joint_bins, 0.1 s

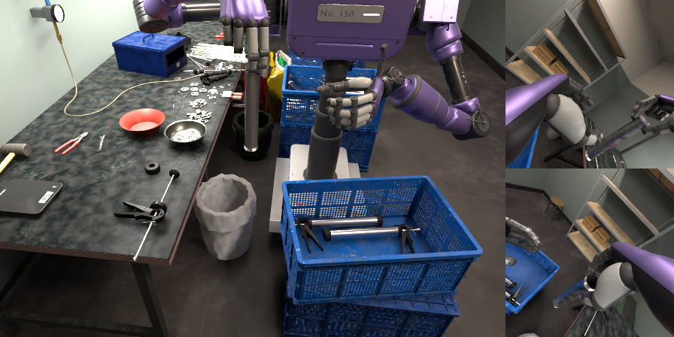R joints 98 59 -55 122 85 -95 43, 636 -340 1216, 0 -2 -100, 95 31 -1, 40, tips 27 49 217, 41 116 219, 10 115 219, -18 76 98, -39 73 89. L joints 34 28 -59 139 -16 -53 140, 590 -87 1093, 26 -97 1, -97 -26 0, 80, tips 26 -28 217, 37 -135 219, 7 -135 219, -22 -136 213, -48 -140 191. Torso joints 403. Camera 1700 -213 1635, -78 -9 -62, -12 99 0

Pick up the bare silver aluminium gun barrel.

129 120 128 127 130 129 124 39 128 128 128 128 128 128 128 128 128 128 128 128 128 128 128 128 124 127 125 126 128 128 122 128 128 128 128 128 128 128 128 128 128 128 128 128 128 128 128
